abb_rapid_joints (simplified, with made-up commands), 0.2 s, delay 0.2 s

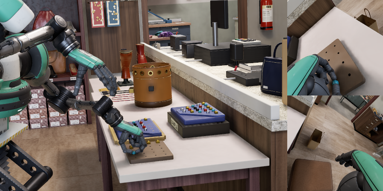R joints 119 58 -86 134 -102 90 -104, 409 -126 327, 0 0 -100, 100 0 0, 96, tips 15 -12 123, 21 106 124, 4 106 125, -13 107 122, -28 104 102. L joints 18 46 -36 122 10 -82 66, 451 210 17, 0 -1 -100, -95 -32 0, 2, tips 18 -34 106, 18 -58 109, 7 -44 69, -10 -41 61, -21 -40 55. Torso joints 239. Camera 790 -1491 590, -16 97 -20, 99 16 -6
T_ROB_R: MoveAbsJ [119.2,57.7,-85.5,134.3,-101.7,89.6,-103.8], v10, fine, tool0;
T_ROB_R: g_MoveTo 96.0;
T_ROB_R: Set_thumb [14.9,-12.0,123.1];
T_ROB_R: Set_index [21.1,105.6,124.2];
T_ROB_R: Set_middle [3.9,106.3,125.3];
T_ROB_R: Set_ring [-12.5,106.7,121.6];
T_ROB_R: Set_little [-28.2,104.4,102.2];
T_ROB_L: MoveAbsJ [17.8,46.4,-36.1,122.3,9.8,-81.7,66.5], v10, fine, tool0;
T_ROB_L: g_MoveTo 1.9;
T_ROB_L: Set_thumb [17.7,-33.8,106.2];
T_ROB_L: Set_index [18.5,-57.7,108.8];
T_ROB_L: Set_middle [6.6,-43.7,69.2];
T_ROB_L: Set_ring [-9.6,-40.6,61.2];
T_ROB_L: Set_little [-20.8,-40.2,55.3];
Set_torso [238.8];

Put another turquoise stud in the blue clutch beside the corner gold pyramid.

T_ROB_R: MoveAbsJ [119.1,57.6,-85.6,134.3,-101.9,89.5,-103.7], v10, fine, tool0;
T_ROB_L: MoveAbsJ [18.2,51.7,-31.9,126.4,16.2,-83.1,65.7], v150, fine, tool0;
T_ROB_L: g_MoveTo 0.0;
T_ROB_L: Set_thumb [17.9,-38.8,104.0];
T_ROB_L: Set_index [19.7,-50.0,105.1];
T_ROB_L: Set_middle [6.6,-43.7,64.4];
T_ROB_L: Set_ring [-9.6,-41.5,56.9];
T_ROB_L: Set_little [-21.1,-41.0,52.1];
